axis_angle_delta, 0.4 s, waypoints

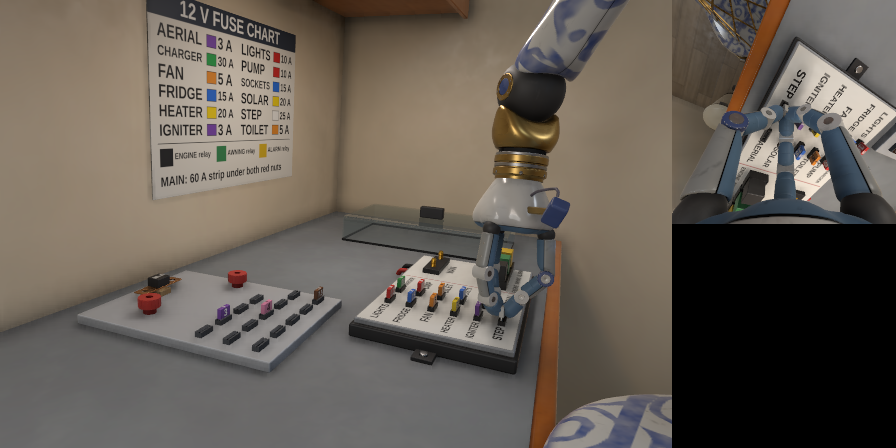R 338 -126 46, -4 16 -99, 97 26 0, 0, tips 0 -9 145, 6 6 145, -3 5 144. Base. Camera 145 435 254, 61 -76 -21, -77 -63 5

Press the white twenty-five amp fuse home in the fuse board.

position: 0.3 -1.0 0.4; rotation: -0.60 -0.80 0.03 0.7; gripper: 4.9; thumb: 0.0 3.4 -2.9; index: -3.7 -2.3 -4.2; middle: 3.4 -2.3 -4.3
base: 0.0 0.0 0.0
